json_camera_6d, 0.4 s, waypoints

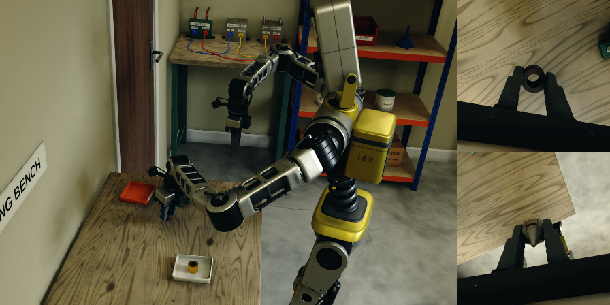R 23 -26 1830, -5 87 49, 30 -45 84, 25. L -197 199 1725, -22 76 61, 67 -33 66, 29. Base. Camera 1927, 6 -87 -49
{"right": {"position": [0.023, -0.026, 1.830], "rotation": [-0.953, -0.190, 0.235, 0.298, -0.454, 0.840], "gripper": 0.025}, "left": {"position": [-0.197, 0.199, 1.725], "rotation": [-0.710, -0.552, 0.437, 0.669, -0.335, 0.664], "gripper": 0.029}, "base": [0.000, 0.000, 0.000]}

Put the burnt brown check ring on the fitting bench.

{"right": {"position": [0.023, -0.026, 1.830], "rotation": [-0.953, -0.190, 0.235, 0.298, -0.454, 0.840], "gripper": 0.000}, "left": {"position": [-0.198, 0.225, 1.737], "rotation": [-0.714, -0.550, 0.434, 0.664, -0.335, 0.668], "gripper": 0.046}, "base": [0.000, 0.000, -0.001]}
